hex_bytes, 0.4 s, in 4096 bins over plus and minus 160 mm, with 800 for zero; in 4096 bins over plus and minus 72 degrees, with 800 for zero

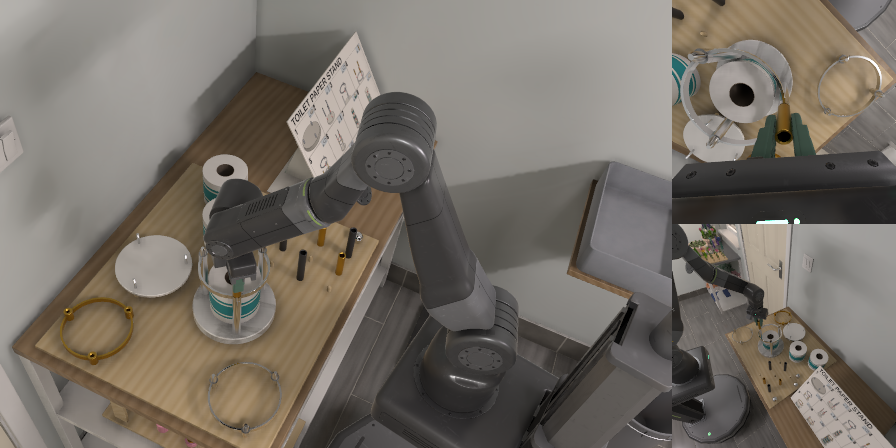R -70 1102 757, -1 100 0, 32 0 -95, 17. Base. Camera 2066, 9 76 64, 99 -11 0

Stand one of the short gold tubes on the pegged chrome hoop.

7F87F97D5800800800FDD800800800
